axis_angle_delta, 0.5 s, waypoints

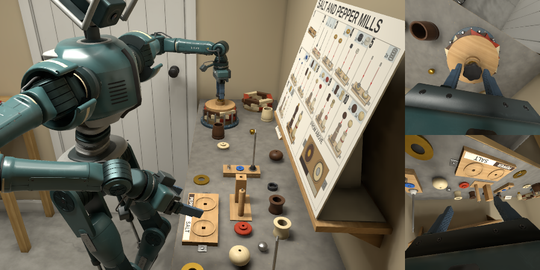R 406 -246 145, 51 60 -62, -77 64 -1, 94. L 278 541 138, 1 -1 -100, -48 88 -2, 48. Base. Camera 646 -853 662, -28 85 -45, 95 31 0

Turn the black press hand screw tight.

right position: 0.0 0.0 0.0; gripper: 9.4
left position: 0.0 0.0 0.0; rotation: 0.00 0.00 1.00 25.4
base: 0.0 0.0 0.0
